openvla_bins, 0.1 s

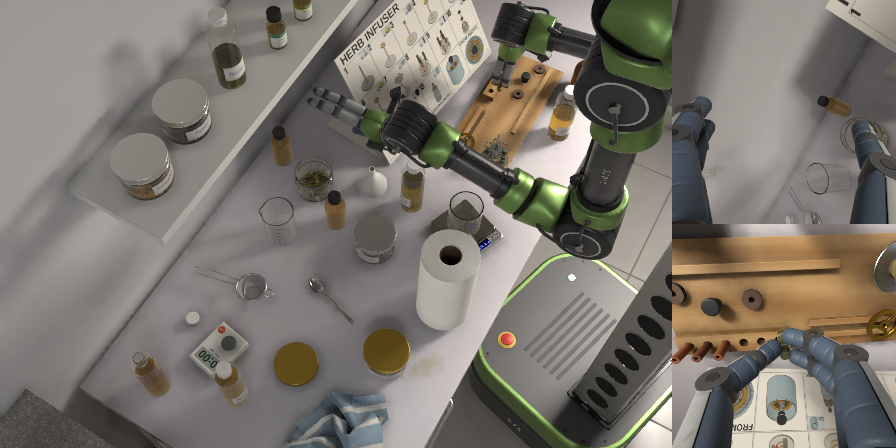R 387 -337 1884, -2 53 85, -47 74 -48, 3, tips 0 -11 145, 12 7 146, -12 11 147. L 6 -213 1595, -71 -32 63, 54 33 78, 126, tips 0 75 145, 12 -74 147, -12 -74 147. Base. Camera 1588, -5 -49 -87

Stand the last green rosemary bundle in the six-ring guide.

127 132 125 129 119 115 0 128 128 128 128 128 128 128 128 128 128 128 128 128 128 128 255 128 128 128 128 128 128 128 128 128 128 128 128
